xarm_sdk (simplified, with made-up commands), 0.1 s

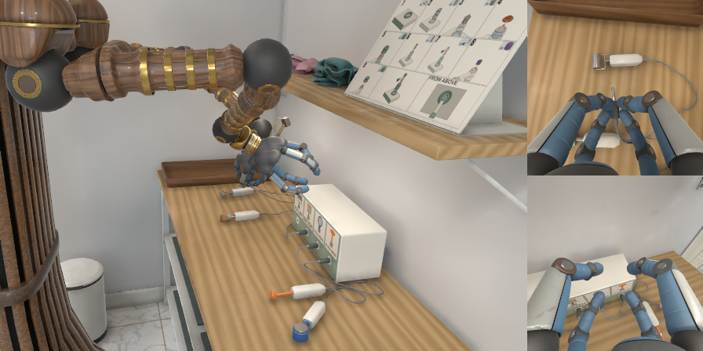R 739 -5 1117, 87 -21 -45, -48 -61 -63, 65, tips 0 -42 179, 43 0 179, 0 42 179, -42 0 179. L 639 471 922, -7 46 -88, 56 75 35, 18, tips 0 18 176, 15 0 175, 3 -19 177, -20 3 177. Base. Camera 337 -1202 1559, 20 92 -34, 98 -20 5
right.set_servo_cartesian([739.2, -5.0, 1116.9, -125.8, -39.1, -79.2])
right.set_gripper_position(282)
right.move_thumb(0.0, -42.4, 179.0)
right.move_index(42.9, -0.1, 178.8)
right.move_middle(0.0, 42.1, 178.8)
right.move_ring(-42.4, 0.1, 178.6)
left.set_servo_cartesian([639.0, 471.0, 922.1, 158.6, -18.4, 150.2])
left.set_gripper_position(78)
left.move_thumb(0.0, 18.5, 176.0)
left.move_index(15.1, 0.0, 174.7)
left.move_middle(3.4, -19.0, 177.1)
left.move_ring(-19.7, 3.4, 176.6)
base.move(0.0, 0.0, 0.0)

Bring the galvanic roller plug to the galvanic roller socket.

right.set_servo_cartesian([739.3, -5.0, 1117.3, -125.8, -39.1, -79.1])
right.set_gripper_position(283)
right.move_thumb(0.0, -42.6, 179.0)
right.move_index(42.2, -0.3, 178.6)
right.move_middle(0.2, 42.4, 178.9)
right.move_ring(-42.2, 0.3, 178.6)
left.set_servo_cartesian([648.8, 453.0, 925.6, 159.5, -16.2, 137.9])
left.set_gripper_position(13)
left.move_index(15.3, 0.0, 175.1)
left.move_middle(-0.5, -14.5, 174.8)
left.move_ring(-15.1, -0.1, 174.4)
base.move(0.1, 0.0, 0.0)
